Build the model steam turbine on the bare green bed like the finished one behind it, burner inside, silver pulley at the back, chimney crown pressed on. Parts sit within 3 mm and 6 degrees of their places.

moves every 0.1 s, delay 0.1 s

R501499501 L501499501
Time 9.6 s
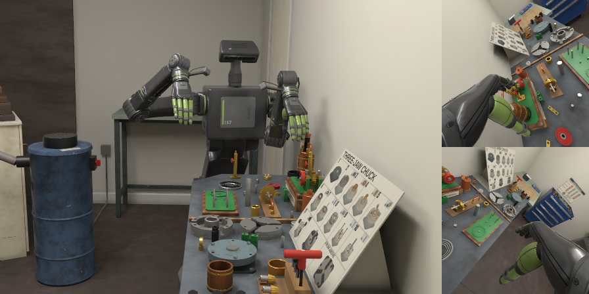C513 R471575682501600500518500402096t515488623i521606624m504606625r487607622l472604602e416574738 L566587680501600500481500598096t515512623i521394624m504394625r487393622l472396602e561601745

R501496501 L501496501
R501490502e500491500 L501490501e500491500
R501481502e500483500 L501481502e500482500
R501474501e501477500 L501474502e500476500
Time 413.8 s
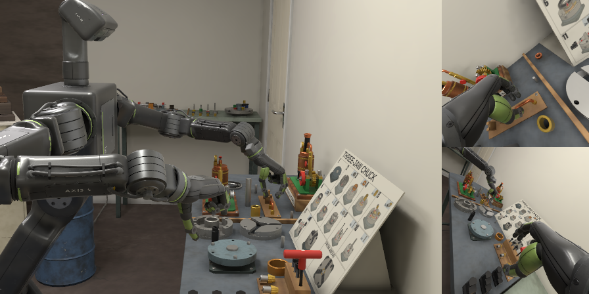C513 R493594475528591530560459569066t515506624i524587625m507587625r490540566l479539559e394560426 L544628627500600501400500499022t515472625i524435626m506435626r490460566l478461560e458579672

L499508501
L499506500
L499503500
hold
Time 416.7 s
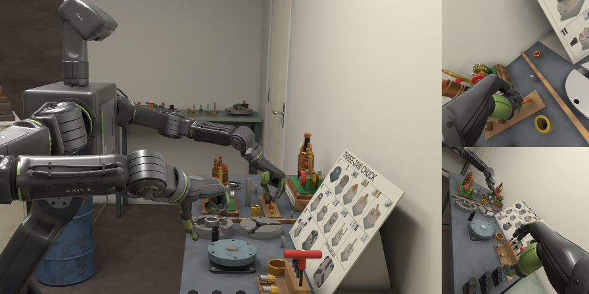C513 R493594475528591530560459569066t515506624i524587625m507587625r490540566l479539559e394560426 L544630627500600501400500499000t515457623i524449625m506448624r490459557l478459552e458580671

L497471501t501497499i499503499m500501500
L493460504t501496499
L486453509t501494498i499504499m500502499r499499500
L475455515500501501500
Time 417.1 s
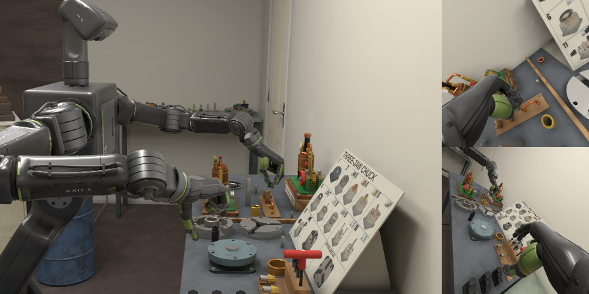C513 R493594475528591530560459569066t515506624i524587625m507587625r490540566l479539559e394560426 L542617628500600501400500498000t515458623i524449625m506448624r490458556l478459551e457575673

L466462520
L460471524m500502499
L457476527499501501500t500500501i499501499m500499500
L456480528499501502500r500500501l501500501
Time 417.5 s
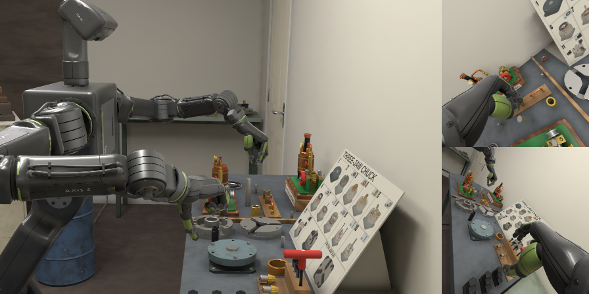C513 R493594475528591530560459569066t515506624i524587625m507587625r490540566l479539559e394560426 L527602636500600501400500499000t515457623i524450625m506448624r490458556l478459551e447568682

L456481528t500499500r500501502l501501502
L458482525m500501500r500501503l501501502
L461485523499500502500i500503500l500501502
L471495518r500500502
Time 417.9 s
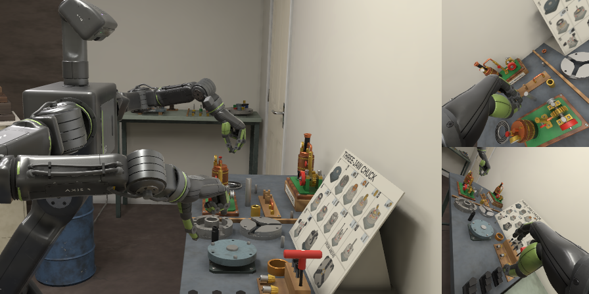C513 R493594475528591530560459569066t515506624i524587625m507587625r490540566l479539559e394560426 L509594647498600500400498500000t515458624i523449625m506447624r490459559l479459553e427560690

L481506512
L491512506500501501500
L497511502t501498499i499502499m500501500
L500506501
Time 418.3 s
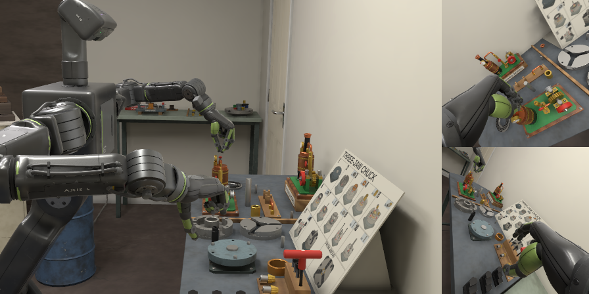C513 R493594475528591530560459569066t515506624i524587625m507587625r490540566l479539559e394560426 L501596651496600499400496501000t515459624i524450626m506448624r490459560l478460554e415555692

hold
L500500500
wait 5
L501499500
hold
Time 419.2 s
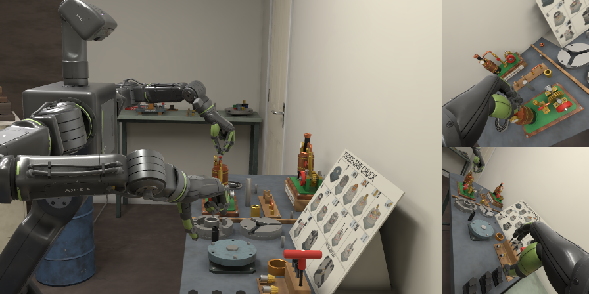C513 R493594475528591530560459569066t515506624i524587625m507587625r490540566l479539559e394560426 L502597651496600499400496501000t515459623i524450625m506448625r490458560l478460554e415555692

hold
L500500500
hold
L499498500l501500501
L500488499t500501500i500498500m500497500r500501502
L504481497t500508501i501491501m500491501r500502503l500500502
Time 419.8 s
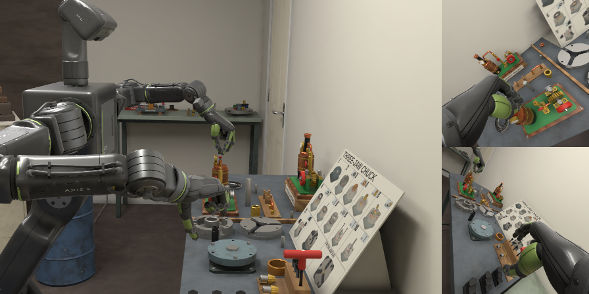C513 R493594475528591530560459569066t515506624i524587625m507587625r490540566l479539559e394560426 L502597651496600500400496501000t515459623i524450625m506448625r490459560l478460555e415555692

L517492490t500512501i501486501m500488501r500502504
L530509482500500499500t500511501i500487501m500489501l500500502
L536521478t500507500i499492499r500500502e542517490
L537525477501499499500r500499502l500500502e542515487
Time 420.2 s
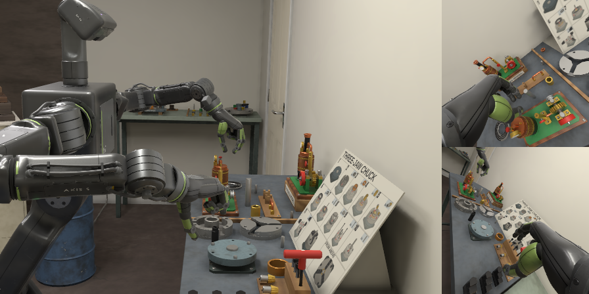C513 R493594475528591530560459569066t515506624i524587625m507587625r490540566l479539559e394560426 L511596646497600499400497501019t515470624i524437626m506436626r490461564l478460557e425559691

L537526477e541517484
L536527478
L536528478500500498500l501501501
L535527478
